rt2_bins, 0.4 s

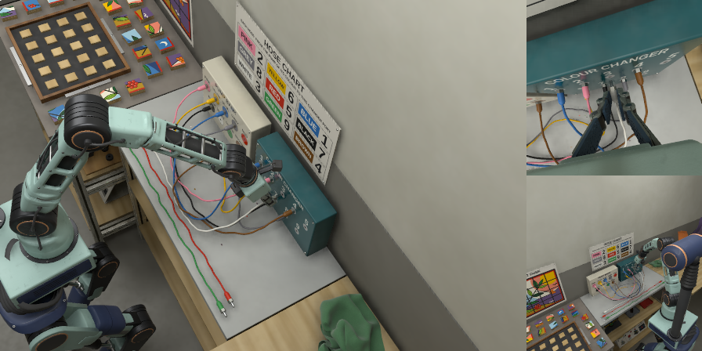R 575 -227 143, 42 -4 -91, -9 -100 0, 14. Base. Camera -12 -875 1543, 37 42 -83, 81 -58 6

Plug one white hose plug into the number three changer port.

0 133 127 127 130 128 130 255 128 128 128
